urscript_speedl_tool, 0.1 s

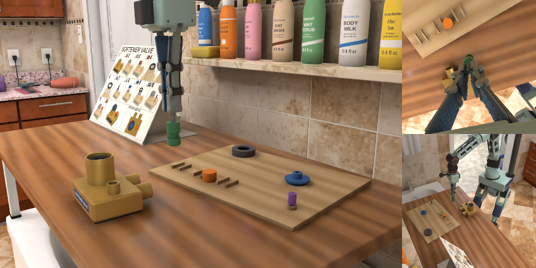R -53 112 668, 1 100 1, 50 0 -87, 7. Base. Camera 302, 0 25 97, 100 2 0

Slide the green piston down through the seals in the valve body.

speedl(in_tool([-0.201, -0.135, -0.003, 0.00, 0.00, 0.00]), a=5)
rq_move(255)
set_base([0.000, 0.000, 0.00])
